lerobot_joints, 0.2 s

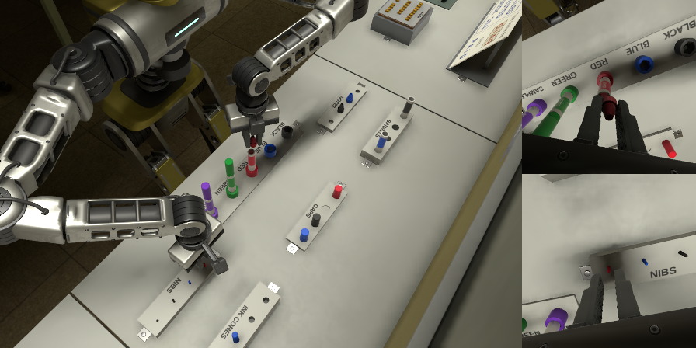R joints 90 68 -110 116 -99 72 -130, 370 -298 64, 0 0 -100, -1 -100 0, 16. L joints 95 12 -99 116 -89 81 67, 295 -15 138, -1 0 -100, 59 81 0, 18. Torso joints 366. Base. Camera 667 -479 906, -33 43 -84, 80 60 0
{"right_j1.pos": 90.0, "right_j2.pos": 68.4, "right_j3.pos": -109.9, "right_j4.pos": 116.3, "right_j5.pos": -99.1, "right_j6.pos": 72.2, "right_j7.pos": -130.3, "right_grip.pos": 14, "left_j1.pos": 95.0, "left_j2.pos": 12.1, "left_j3.pos": -99.0, "left_j4.pos": 116.3, "left_j5.pos": -88.7, "left_j6.pos": 80.9, "left_j7.pos": 67.4, "left_grip.pos": 16, "t1.pos": 366.2, "forward.pos": 0.0, "left.pos": 0.0, "turn_left.pos": 0.0}

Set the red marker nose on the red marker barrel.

{"right_j1.pos": 90.0, "right_j2.pos": 68.4, "right_j3.pos": -109.9, "right_j4.pos": 116.3, "right_j5.pos": -99.1, "right_j6.pos": 72.2, "right_j7.pos": -130.3, "right_grip.pos": 14, "left_j1.pos": 94.7, "left_j2.pos": 10.8, "left_j3.pos": -99.1, "left_j4.pos": 115.7, "left_j5.pos": -89.4, "left_j6.pos": 80.5, "left_j7.pos": 71.6, "left_grip.pos": 13, "t1.pos": 366.2, "forward.pos": 0.0, "left.pos": 0.0, "turn_left.pos": 0.0}
